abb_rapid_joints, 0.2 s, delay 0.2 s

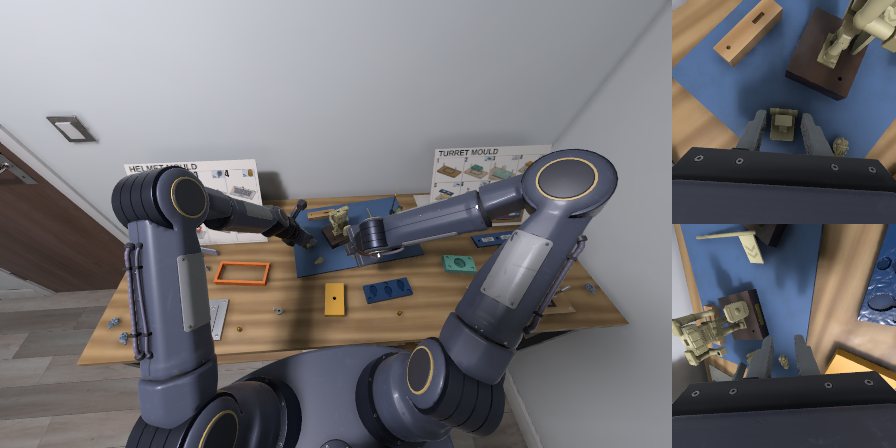R joints 25 38 45 127 84 -42 -11, 440 -131 114, 42 8 -90, -89 -17 -43, 26. L joints -15 56 -5 95 21 11 119, 557 9 46, 32 -39 -87, -77 -64 0, 44. Torso joints 535. Base. Camera 49 -13 744, 62 -10 -78, -15 -99 0
T_ROB_R: MoveAbsJ [25.2,37.8,44.7,127.4,83.8,-42.1,-10.8], vmax, fine, tool0;
T_ROB_R: g_MoveTo 25.8;
T_ROB_L: MoveAbsJ [-14.9,55.5,-5.2,95.0,20.9,11.2,119.3], vmax, fine, tool0;
T_ROB_L: g_MoveTo 43.8;
Set_torso [535.5];
Set_base [0.0,0.0,0.0];

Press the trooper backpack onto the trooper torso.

T_ROB_L: MoveAbsJ [-14.7,56.7,-4.9,94.2,21.1,10.6,119.1], vmax, fine, tool0;
